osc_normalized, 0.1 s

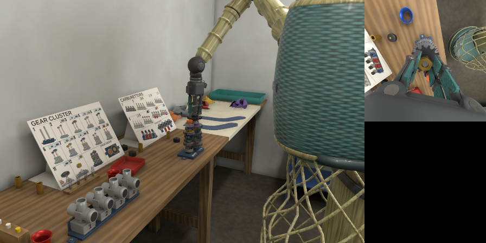R 478 -504 226, 0 0 -100, -59 81 0, 29. Base. Camera 421 992 601, 8 -96 -28, -100 -9 2

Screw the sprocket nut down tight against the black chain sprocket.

[-0.002, 0.002, 0.000, 0.004, -0.008, -0.304, 0.98, 0.000, 0.000, 0.000]
